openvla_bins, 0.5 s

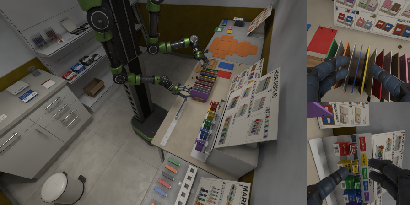R 278 -67 1084, 86 30 -41, -14 -64 -76, 33, tips 0 -25 146, 12 24 147, -12 24 147. L 460 -324 1210, 68 62 38, -37 75 -55, 36, tips 0 27 145, 12 -26 147, -12 -26 147. Base. Camera 996, -12 -63 -77

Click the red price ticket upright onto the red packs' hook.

done
